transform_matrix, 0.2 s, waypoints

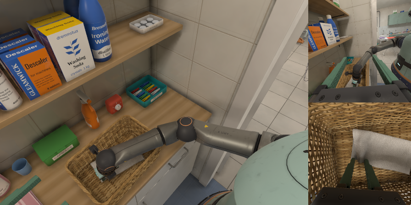R 516 100 921, 26 1 -97, -12 -99 -4, 29. L 388 256 1314, 19 -98 -7, -98 -18 -4, 80. Camera 141 200 1725, 48 -49 -73, -72 -69 -1
right matrix: 0.959 -0.116 0.257 0.516 -0.123 -0.992 0.010 0.100 0.254 -0.042 -0.966 0.921; gripper: 0.029
left matrix: -0.027 -0.982 0.186 0.388 -0.076 -0.184 -0.980 0.256 0.997 -0.040 -0.070 1.314; gripper: 0.080

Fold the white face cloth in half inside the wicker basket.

right matrix: 0.959 -0.116 0.259 0.517 -0.123 -0.992 0.009 0.100 0.256 -0.041 -0.966 0.919
left matrix: -0.027 -0.982 0.186 0.388 -0.076 -0.183 -0.980 0.256 0.997 -0.040 -0.070 1.314
